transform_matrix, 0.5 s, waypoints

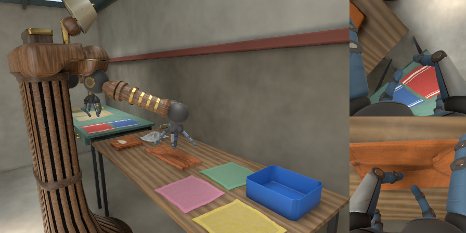R 599 -219 94, 0 0 -100, 77 64 0, 34, tips 0 -28 177, 140 0 163, 0 25 176, -142 0 161. L 360 621 238, 0 0 -100, -100 9 0, 44, tips 0 32 179, 144 0 159, 0 -32 179, -146 0 158. Base. Camera -379 -1419 649, 62 75 -22, 77 -64 -4
right matrix: -0.639 0.770 -0.002 0.599 0.770 0.639 -0.003 -0.219 -0.001 -0.003 -1.000 0.094; gripper: 0.034; thumb: 0.000 -0.028 0.177; index: 0.140 0.000 0.163; middle: 0.000 0.025 0.176; ring: -0.142 0.000 0.161
left matrix: -0.092 -0.996 -0.001 0.360 -0.996 0.092 0.001 0.621 -0.001 0.001 -1.000 0.238; gripper: 0.044; thumb: 0.000 0.032 0.179; index: 0.144 0.000 0.159; middle: 0.000 -0.032 0.179; ring: -0.146 0.000 0.158
base: 0.000 0.000 0.000

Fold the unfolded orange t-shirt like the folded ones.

right matrix: -0.960 0.280 -0.008 0.598 0.280 0.960 -0.015 -0.063 0.004 -0.016 -1.000 0.092; gripper: 0.045; thumb: 0.000 -0.033 0.179; index: 0.147 0.000 0.157; middle: 0.000 0.032 0.179; ring: -0.146 0.000 0.157
left matrix: -0.092 -0.996 0.000 0.360 -0.996 0.092 0.002 0.621 -0.002 0.001 -1.000 0.238; index: 0.147 0.000 0.157; ring: -0.145 0.000 0.158
